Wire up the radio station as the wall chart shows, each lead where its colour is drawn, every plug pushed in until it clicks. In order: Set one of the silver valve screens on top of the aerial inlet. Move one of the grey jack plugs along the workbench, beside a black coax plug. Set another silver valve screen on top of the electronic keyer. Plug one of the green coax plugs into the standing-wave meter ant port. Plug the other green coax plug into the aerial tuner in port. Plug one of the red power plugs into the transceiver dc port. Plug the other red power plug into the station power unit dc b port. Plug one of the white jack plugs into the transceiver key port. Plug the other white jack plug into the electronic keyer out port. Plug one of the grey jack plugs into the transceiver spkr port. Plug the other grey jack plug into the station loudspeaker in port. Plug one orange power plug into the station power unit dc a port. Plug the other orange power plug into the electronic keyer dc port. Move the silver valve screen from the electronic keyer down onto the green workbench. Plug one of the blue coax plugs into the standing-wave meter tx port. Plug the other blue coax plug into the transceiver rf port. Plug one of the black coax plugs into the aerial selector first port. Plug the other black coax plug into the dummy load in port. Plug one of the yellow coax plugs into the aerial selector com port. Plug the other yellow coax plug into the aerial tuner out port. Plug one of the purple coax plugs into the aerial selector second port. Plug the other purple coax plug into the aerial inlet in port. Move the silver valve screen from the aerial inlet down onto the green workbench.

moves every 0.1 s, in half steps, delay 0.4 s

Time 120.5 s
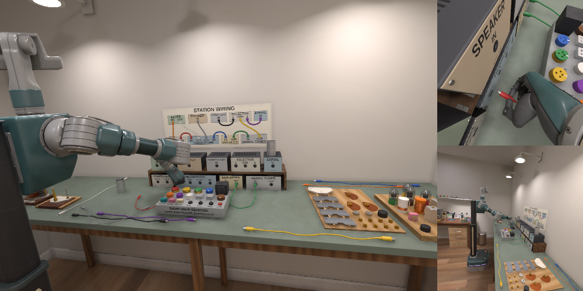C513 R428622547474584548588541477001t519535605i519556607m507546562r490544556l478542550e455553459

hold
hold
hold
hold
hold
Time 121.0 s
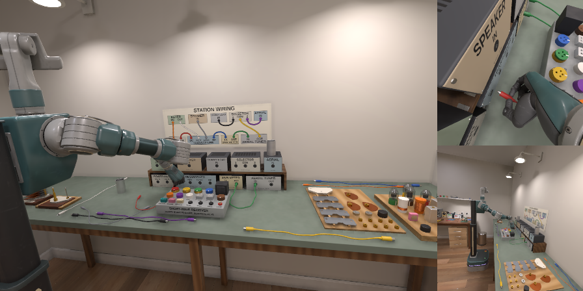C513 R428622547474584548588541477001t519535605i519556607m507546562r490544556l478542550e454553459

hold
hold
hold
hold
R497518501498486499500
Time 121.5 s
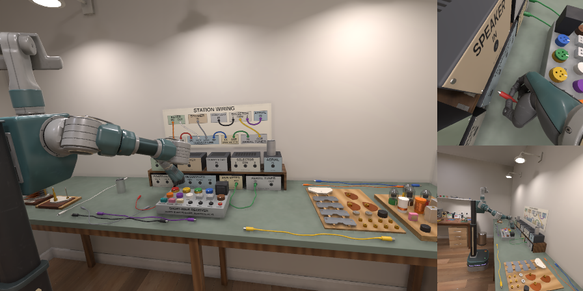C513 R428622547474584548588541477001t519535605i519556607m507546562r490544556l478542550e454553459

R498536506498474499500
R501542509498474499500
R502528513498484499500t501511495i502489493
R500516513498492499500t501509496i502490494
R498504512t501509495
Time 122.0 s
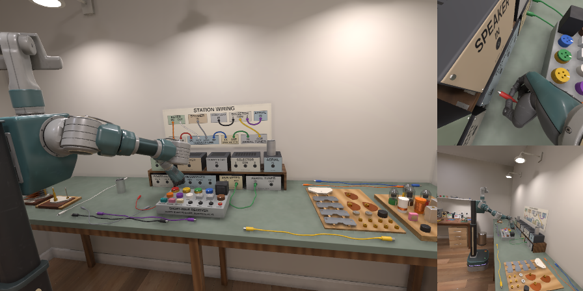C513 R428626548470584545590540485001t519535605i519556607m507546562r490544556l478542550e454554458

R499498508i500490493
R500496506503500499500
R500496506
R498498506
hold
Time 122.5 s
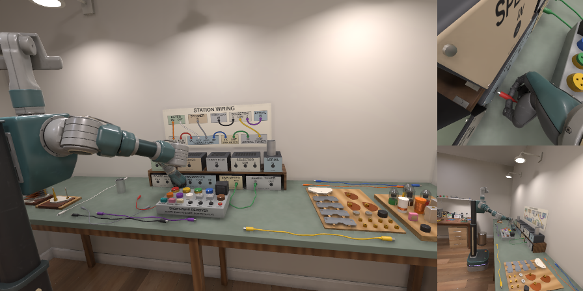C513 R428630551467585541591540492001t519535605i519556607m507546562r490544556l478542550e452556460

R497496503t502512494i498488492
Rt503515492i499485490e497492508
Rt503517490i500483488
Rt504520488i502481486
Rt505522486i504480484
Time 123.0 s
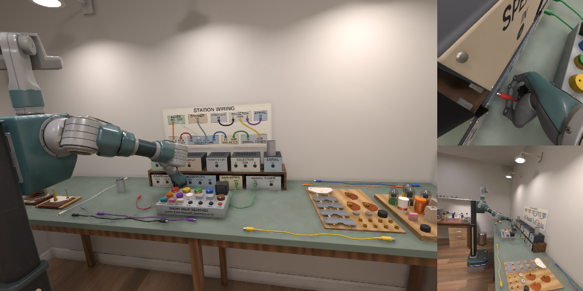C513 R428630552467584542591540492000t518535605i523555607m507546562r490544556l478542550e451556460

Rt505523485i505479483
hold
hold
R499498502
hold
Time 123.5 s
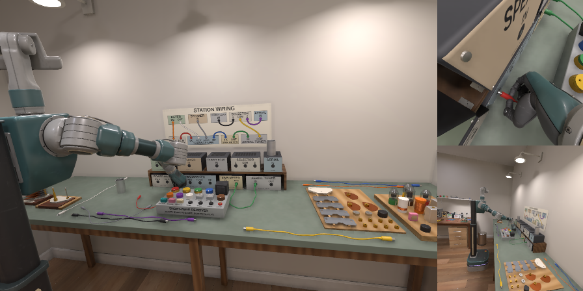C513 R428630552467584542591540492000t518536605i519556608m507546562r490544556l478542550e451555461

hold
R498496493
R496496482
R496498475
R495500477499498502500t503519487i505481485
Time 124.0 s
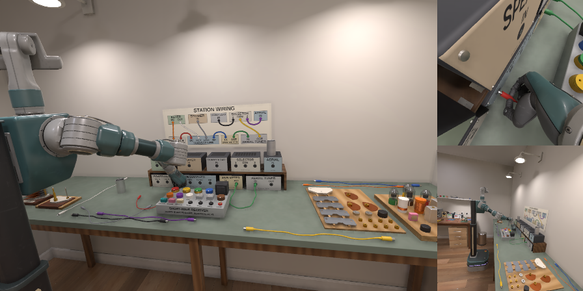C513 R428630552467584542591540492000t518536605i519556608m507546562r490544556l478542550e451555461

R495500483t501515491i503484489m500500499r500500499l500501499
Rt500511494i502488492m500500498r500501498
Rt500508496i502490494m500500499r500500499
R498498499i501490493m500500501l500500501
hold
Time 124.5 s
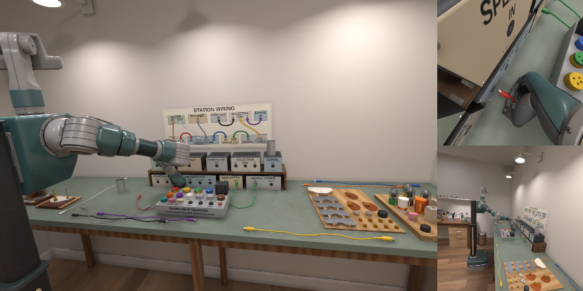C513 R428630548466584542591540493000t521536605i519555607m507546562r490544555l478542550e454555458

hold
hold
R501498498
hold
hold
